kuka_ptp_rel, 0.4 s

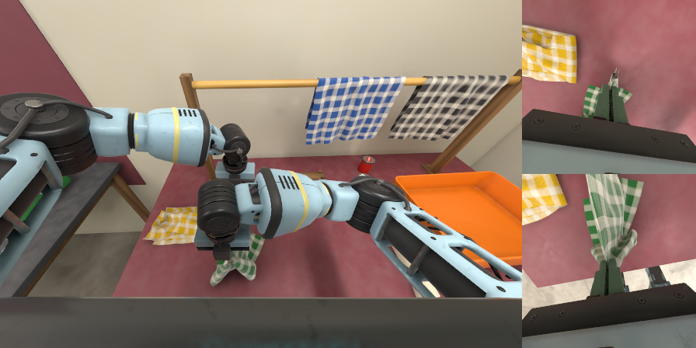R joints 80 1 -84 107 71 -98 102, 288 86 972, 0 6 -100, 2 -100 -6, 2. L joints 110 16 -115 86 -80 71 -114, 487 81 970, 0 5 -100, 0 -100 -5, 2. Torso joints 503. Base. Head 0 45. Camera 114 0 1431, 71 0 -70, 0 -100 0

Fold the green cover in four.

R: PTP_REL {A1 -0.07, A2 -6.24, A3 1.45, A4 -6.23, A5 -1.98, A6 4.37, A7 -0.69}
R: GRIP(4.5)
L: PTP_REL {A1 3.00, A2 5.26, A3 -2.33, A4 4.08, A5 -1.62, A6 3.77, A7 -1.48}
L: GRIP(2.3)
